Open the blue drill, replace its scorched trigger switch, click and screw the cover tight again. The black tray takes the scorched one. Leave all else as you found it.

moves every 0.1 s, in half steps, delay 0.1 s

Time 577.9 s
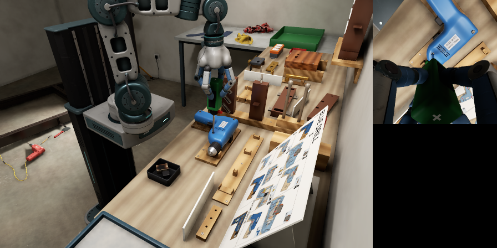C533 R526598444504600498586495449034t500475655i526500656m500528656r472500656e454526432

hold
hold
hold
R502498500500500500500
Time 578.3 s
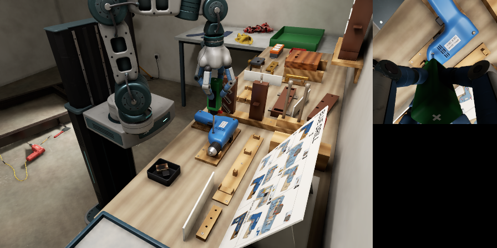C533 R526598444504600498587496451034t500474655i526500656m500528656r472500656e454526432

hold
hold
hold
hold
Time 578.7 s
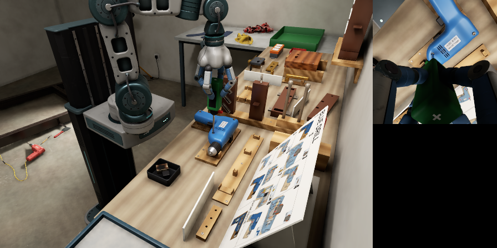C533 R526598444504600498588496452034t500474655i526500656m500528656r472500656e454526432

R500500500500494500500
R500498500500484500500
R500492500
R500484500
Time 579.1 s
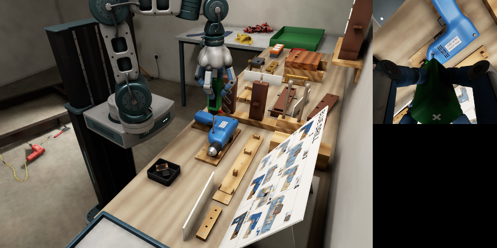C533 R526598444503600498591496459034t500474655i526500656m500528656r472500656e454526432

R500474500
R500468502
R495470510500506500500
R490474525500510500500
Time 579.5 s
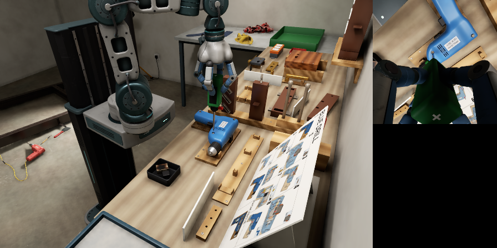C533 R526593445504600498591496458034t500474655i526500656m500528656r472500656e453526432

R481480569500510500500
R472486612500510500500
R464492638500508500500
R464496638500508502500
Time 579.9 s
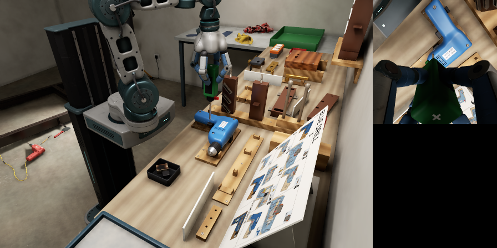C533 R522589461504600498587495451034t500474655i526500656m500528656r472500656e457526430

R467498618500508502500
R475498592502506500500
R486500551502504500500
R495504518
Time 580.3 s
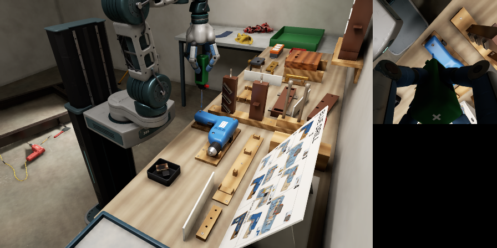C533 R516589484504600497585495447034t500474655i526500656m500528656r472500656e466526434

hold
hold
hold
hold
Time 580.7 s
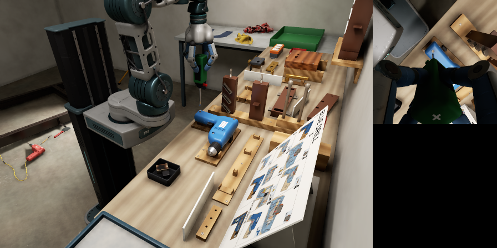C533 R516590485503600498585496447034t500474655i526500656m500528656r472500656e466526434

R500500500
R500508500
R500516498
R498522498
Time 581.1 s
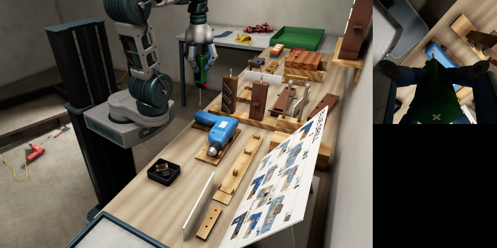C533 R516591485503600498585496447034t500474655i526500656m500528656r472500656e465526434

R498524498
R500526500502500498500
R500526500
R498520500
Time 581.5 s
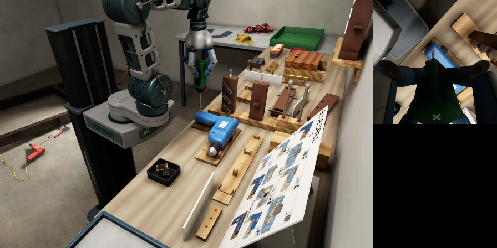C533 R516596485504600498585496447034t500474655i526500656m500528656r472500656e464526433

R500520500
R502518498
R502516498
hold
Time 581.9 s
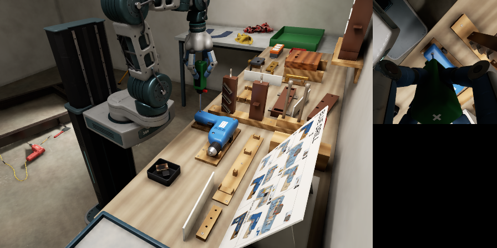C533 R515597485504600499585496447034t500475655i526500656m500528656r472500656e464526433

R500514498
hold
hold
hold
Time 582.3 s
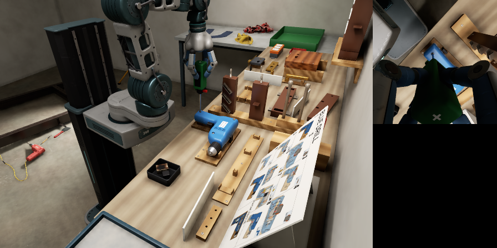C533 R515597485504600499585496448034t500475655i526500656m500528656r472500656e464527433

hold
hold
hold
hold
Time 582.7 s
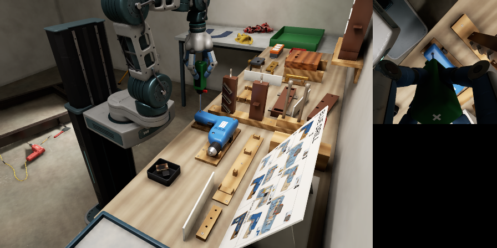C533 R515597485504600499585496448034t500475655i526500656m500528656r472500656e464527433

R502514498
hold
hold
hold
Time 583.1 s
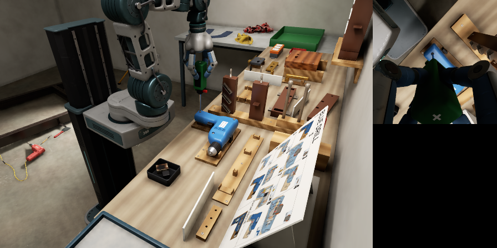C533 R515597485504600499585496448034t500475655i526500656m500528656r472500656e464526433

R500514498
hold
R500516500
hold
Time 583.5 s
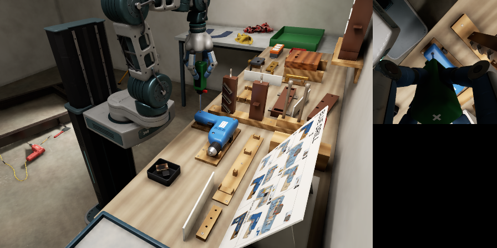C533 R515597485504600499585496448034t500475655i526500656m500528656r472500656e464526433

hold
R502514498500504502500
hold
hold
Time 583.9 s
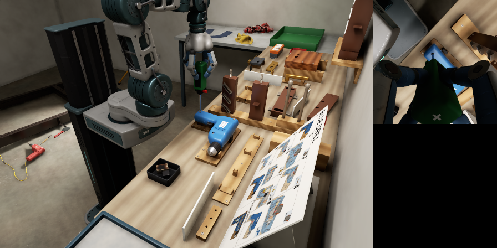C533 R515598485504600499585496448034t500475655i526500656m500528656r472500656e464526433

R500514500
R500514500
hold
R502514498500504500500
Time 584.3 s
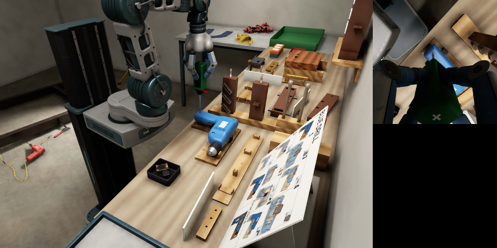C533 R515598485504600499585496447034t500474655i526500656m500528656r472500656e464526433

R500514498
hold
R500514500
R502516500
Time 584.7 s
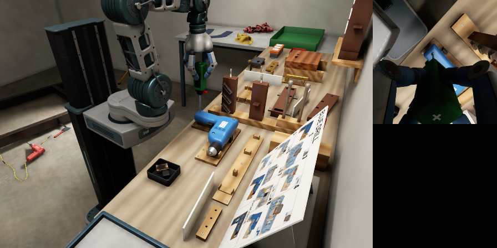C533 R515598485504600499585496447034t500474655i526500656m500528656r472500656e464526433

hold
hold
R502514498
R502498500500500500500
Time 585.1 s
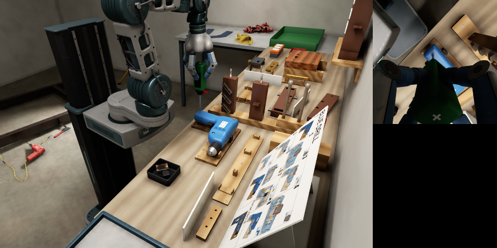C533 R515598485504600499586496449034t500474655i526500656m500528656r472500656e464526433

hold
hold
hold
hold
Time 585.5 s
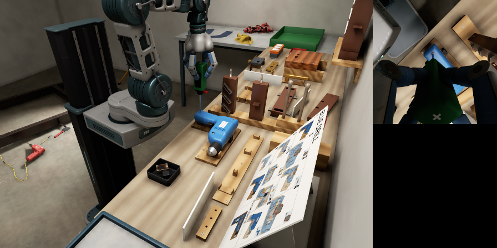C533 R516598485504600498587496450034t500474655i526500656m500528656r472500656e464527433

R500500500502494500500
R500498500502484500500
R500492500
R500484500500496500500
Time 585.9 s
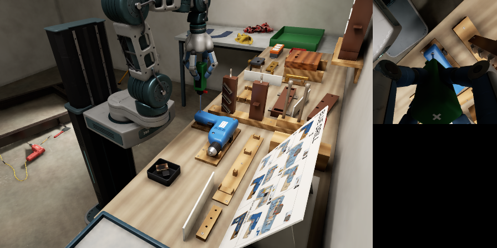C533 R516598485504600499590496457034t500474655i526500656m500528656r472500656e464527433

R500474500
R500468500
R506470496500504500500
R519474491498508500500
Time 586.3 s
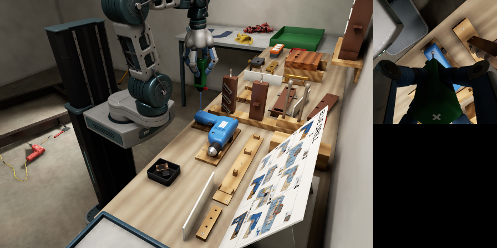C533 R516592485504600499590496457034t500474655i526500656m500528656r472500656e464527433

R556480472498510500500
R592484451500508500500
R615492436500508500500
R617498435500508500500
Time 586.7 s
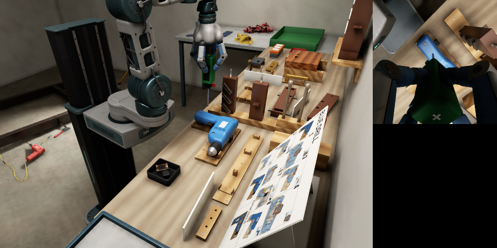C533 R529588477503600499587496451034t500474655i526500656m500528656r472500656e469525440

R602502445500506498500
R579506458500506498500
R544508475
R515510491
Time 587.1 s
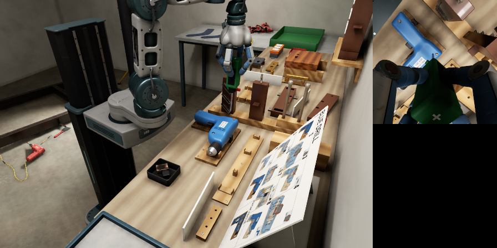C533 R547589468503600499585497448034t500474655i526500656m500528656r472500656e478526444

hold
R498500502
R500498502498500498500
hold
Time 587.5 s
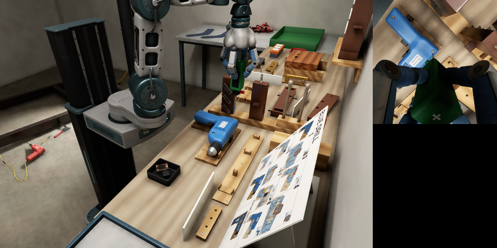C533 R549590466503600499585496447034t500474655i526500656m500528656r472500656e479526444

hold
hold
R500504500
R498512500
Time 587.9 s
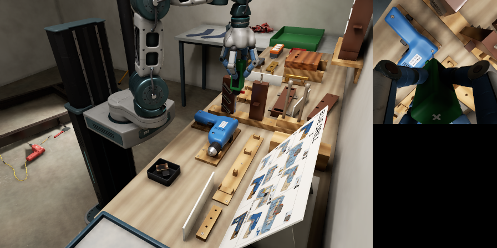C533 R549590467504600498585495447034t500474655i526500656m500528656r472500656e479526444

R498518498
R498524498
R500526500
R500526500
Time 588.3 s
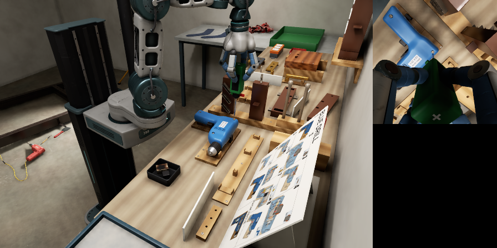C533 R549595466504600498585495447034t500474655i526500656m500528656r472500656e479526444

R500522500
R498520500
hold
hold
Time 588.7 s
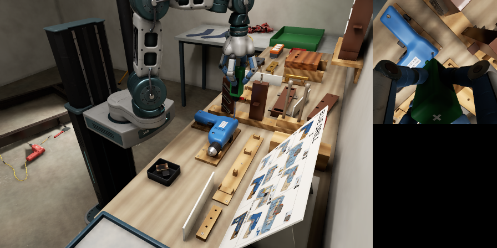C533 R549597467505600498585495447034t500475655i526500656m500528656r472500656e479526444

R500518498
hold
R500516498
hold
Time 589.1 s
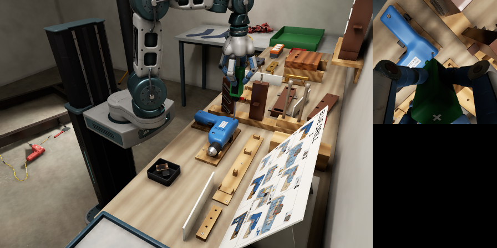C533 R549597467505600498585495448034t500475655i526500656m500528656r472500656e479526444

hold
R500516498
hold
hold
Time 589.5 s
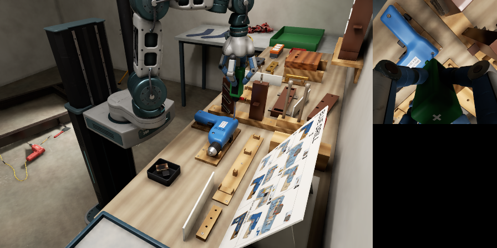C533 R549597467505600498585495448034t500475655i526500656m500528656r472500656e479526444

hold
R500516500
hold
R500516498
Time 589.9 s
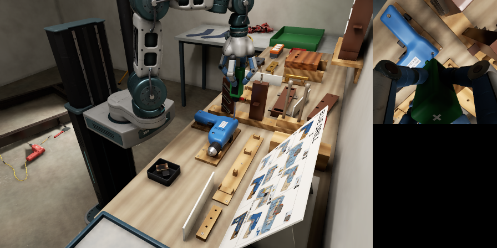C533 R549597467505600498585495448034t500475655i526500656m500528656r472500656e479526444

R500516498
R500516498
hold
R500518500
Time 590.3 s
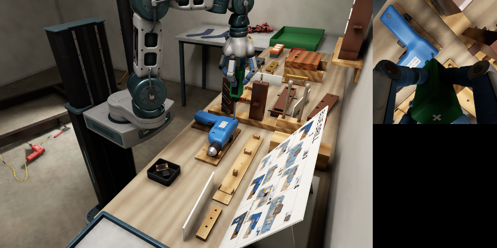C533 R549598466505600498585495448034t500475655i526500656m500528656r472500656e479526444

hold
R500516498500504502500
hold
R500516498
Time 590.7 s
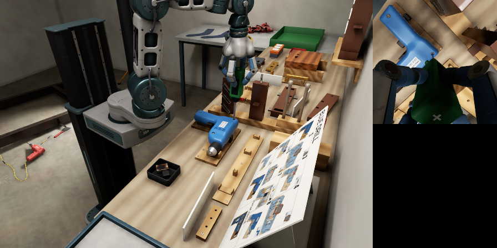C533 R549598467505600498585495448034t500475655i526500656m500528656r472500656e479526444

hold
R500516500
hold
R500518498
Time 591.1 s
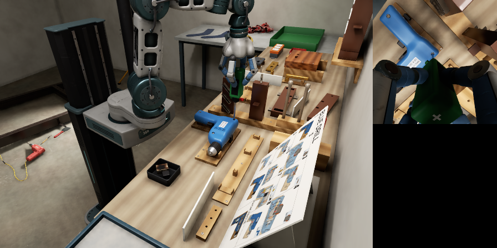C533 R549598467505600498586495449034t500475655i526500656m500528656r472500656e479526444

R500518498500508502500
R500516498
R502500500500500500500
hold
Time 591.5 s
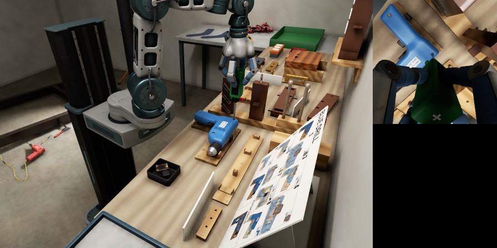C533 R549598467504600498587495450034t500475655i526500656m500528656r472500656e479526444

R502500500
hold
hold
R500500500500494500500
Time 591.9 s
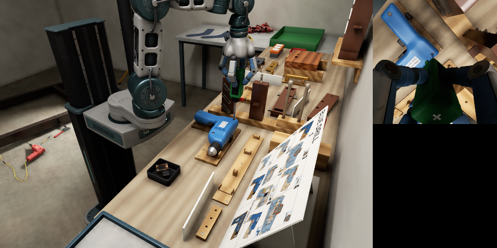C533 R549598467504600498587495451034t500474655i526500656m500528656r472500656e479526444

R500498500500484500500
R500492500
R500484500500496498500
R500474500
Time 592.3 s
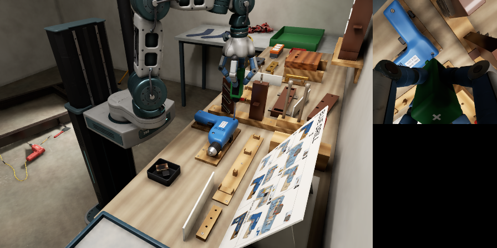C533 R549597467504600498591495458034t500475655i526500656m500528656r472500656e479526444

R500468500500502500500
R502472498500510500500
R506480494500520500500
R517484485500534500500
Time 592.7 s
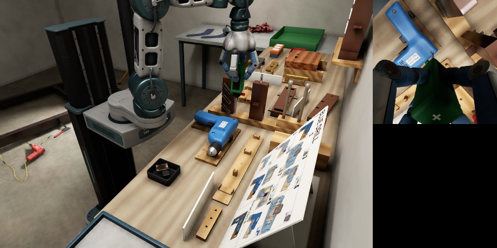C533 R549592466505600498590495456034t500475655i526500656m500528656r472500656e478526444

R530488472500548498500
R541492463500560496500
R549494456500566496500
R554496450502570496500
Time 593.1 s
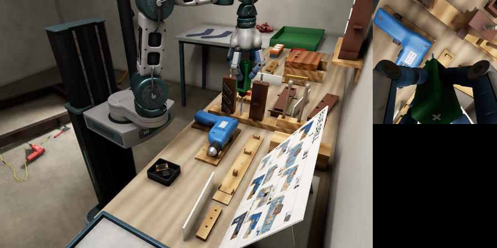C533 R556589460505600497566494425034t500475655i526500656m500528656r472500656e485527446

R558498448502572494500
R558498444502572494500
R560500446502572494500
R562504446500572494500
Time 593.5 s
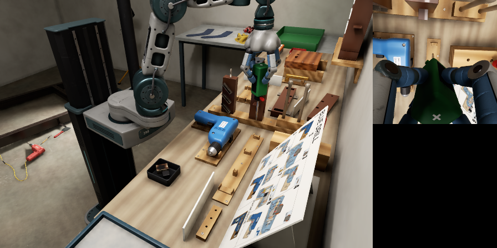C533 R569589449506600496519495402034t500475655i526500656m500528656r472500656e496530447

R560504446500570494500
R556506450502568494500
R552508454503562492500
R543508457500552494500
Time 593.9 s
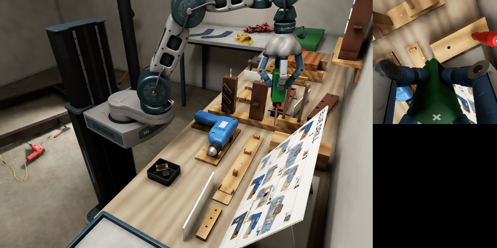C533 R581590438507600495469497405034t500475655i526500656m500528656r472500656e509535448

R537504467500538496500
R521502486500520498500
R506500494498508498500
hold
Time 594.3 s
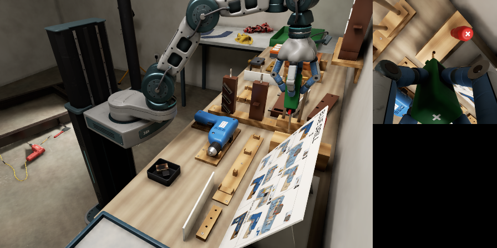C533 R588591432508600494448499415034t500475655i526500656m500528656r472500656e516537451

hold
hold
R498500498500498500500
hold
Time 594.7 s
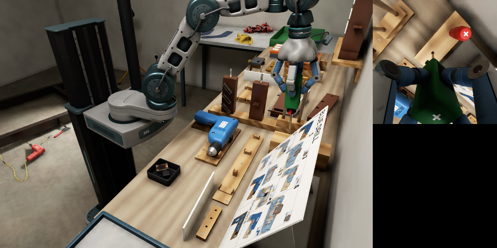C533 R588591432508599493447499415034t500475655i526500656m500528656r472500656e516536452

R498508496
R496518496502500500500
R499536492502500502500
R506550494504500506500
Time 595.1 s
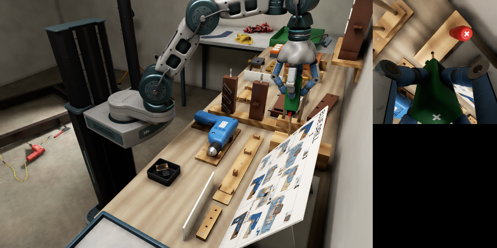C533 R587594431508599493447499415034t500475655i526500656m500528656r472500656e515540446

R522564498505500512500
R529568492505500516500
R521562492503500512500
R506546498
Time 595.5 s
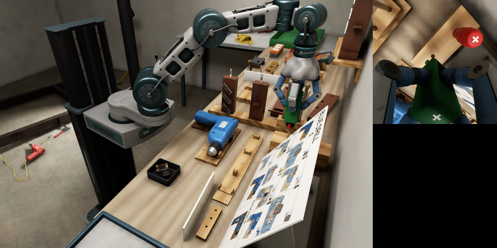C533 R591608430499600497448497415034t500475655i526500656m500528657r472500656e525549444

R498524498
R498506498
hold
hold
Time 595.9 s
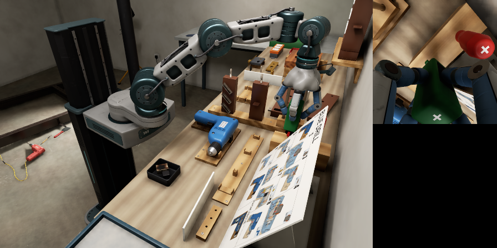C533 R592612430498600497448496415034t500475655i526500656m500528656r472500656e525553443

hold
Rt500520490i469500482m500468482r532500482
Rt500499500i499500500m500499500r499500500
R500498500t500498500i502500500m500502500r498500500
R500496500t500496500i504500500m500504500r496500500
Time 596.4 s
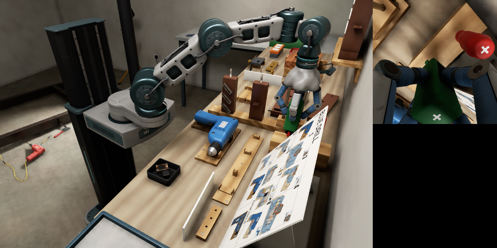C533 R591612430498600497448497415038t500473656i527500657m500529657r471500657e525552443

R500488500t500490501i512500500m500510500r490500500
R498476500498500496500t500477501i522500500m500520500r480500500
R498454502497500492500t500482501i518500500m500517500r483500500
R496438500497500488500i511500500m500510500r490500500
